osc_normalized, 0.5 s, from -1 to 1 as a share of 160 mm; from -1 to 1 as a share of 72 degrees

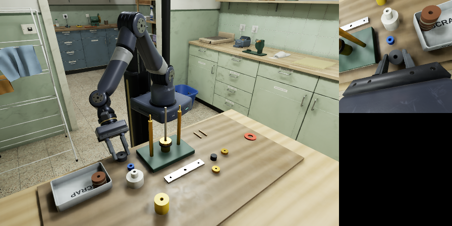R 319 -486 857, 69 -15 -71, -21 -98 0, 39. Base. Camera 849 -804 1360, -59 65 -48, 73 68 1

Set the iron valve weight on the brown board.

[0.000, 0.001, -0.040, 0.000, 0.000, 0.000, -0.01, 0.000, 0.000, 0.000]
